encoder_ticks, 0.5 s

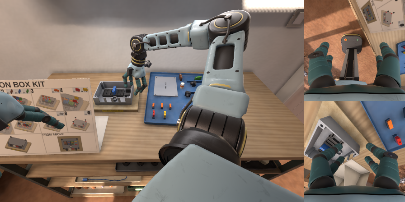R joints -9 110 -8 96 -61 63 10, 441 -473 111, 16 17 -97, -97 20 -12, 53, tips 18 -35 132, 19 34 131, -19 35 131, -19 -35 131. L joints 114 6 -88 83 -67 97 -11, 409 -53 266, 0 0 -100, 0 -100 0, 112, tips 19 66 131, 19 -66 131, -19 -66 131, -19 66 131. Torso joints 690. Base. Head -59 45. Camera 95 -73 543, 36 -60 -71, -86 -51 0
1950,3298,1957,3136,1358,2762,2159,53,18,-35,132,19,34,131,-19,35,131,-19,-35,131,3344,2121,1041,2997,1289,3147,1919,112,19,66,131,19,-66,131,-19,-66,131,-19,66,131,690,0,0,2048,1376,2561

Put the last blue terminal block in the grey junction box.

2266,3423,1567,3283,1361,2825,1608,53,18,-35,132,19,35,131,-19,35,131,-19,-35,131,3344,2121,1041,2997,1288,3147,1919,112,19,66,131,19,-66,131,-19,-66,131,-19,66,131,691,0,0,2048,1376,2561
